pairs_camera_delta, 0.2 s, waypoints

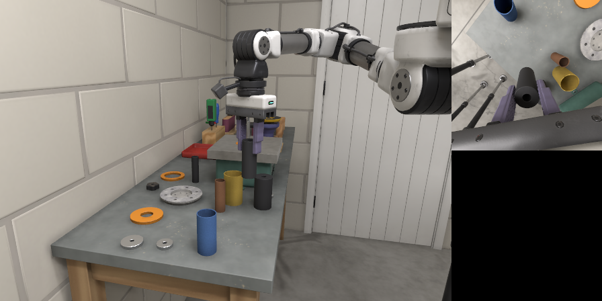R 55 -9 721, 0 97 26, -73 -18 66, 35. Base. Camera 377, 0 -97 -26

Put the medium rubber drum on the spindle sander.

position x=+4 y=-34 z=+47 rotation rx=+0.3 ry=+0.0 rz=-0.1 grip=-6 | base forward=+0 left=+0 turn_left=+0.0
